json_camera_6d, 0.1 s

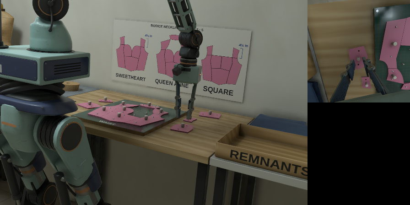R 114 39 1410, -7 97 23, -95 -14 29, 30. Base. Camera 417, 7 -97 -23
{"arm": {"position": [0.114, 0.039, 1.410], "rotation": [-0.317, 0.196, -0.928, -0.946, -0.139, 0.294], "gripper": 0.030}, "base": [0.000, 0.000, 0.000]}

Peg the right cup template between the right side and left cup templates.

{"arm": {"position": [0.114, 0.043, 1.411], "rotation": [-0.317, 0.196, -0.928, -0.946, -0.139, 0.294], "gripper": 0.030}, "base": [0.000, 0.000, 0.000]}
